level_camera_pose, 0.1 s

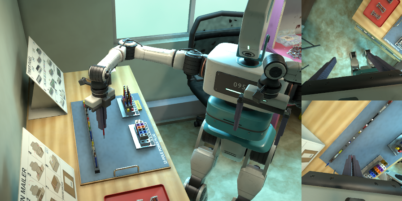R -190 899 1070, -1 100 -1, 61 1 79, 4. L 371 721 830, 0 100 0, -86 0 51, 128. Base. Camera 1035, 1 58 81, 100 -2 0
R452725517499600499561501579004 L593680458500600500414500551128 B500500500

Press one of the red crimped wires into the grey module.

R468723520500600499556501583000
